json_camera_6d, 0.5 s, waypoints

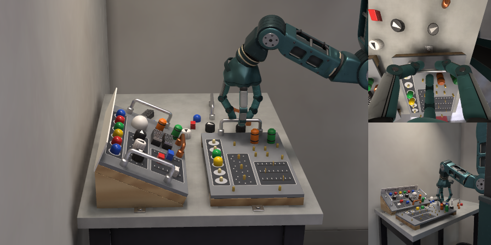R 145 -14 1565, 1 91 40, 87 19 -45, 26, tips 0 -21 153, 18 10 153, -19 11 153. Base. Camera 1546, 1 -92 -40
{"arm": {"position": [0.145, -0.014, 1.565], "rotation": [0.494, -0.356, 0.793, 0.869, 0.193, -0.455], "gripper": 0.026, "thumb": [0.000, -0.021, 0.153], "index": [0.018, 0.010, 0.153], "middle": [-0.019, 0.011, 0.153]}, "base": [0.000, 0.000, 0.000]}

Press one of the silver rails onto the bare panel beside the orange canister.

{"arm": {"position": [0.145, -0.028, 1.559], "rotation": [0.494, -0.356, 0.793, 0.869, 0.193, -0.455], "gripper": 0.027, "thumb": [0.000, -0.022, 0.153], "index": [0.018, 0.010, 0.153], "middle": [-0.019, 0.011, 0.153]}, "base": [0.000, 0.000, 0.000]}
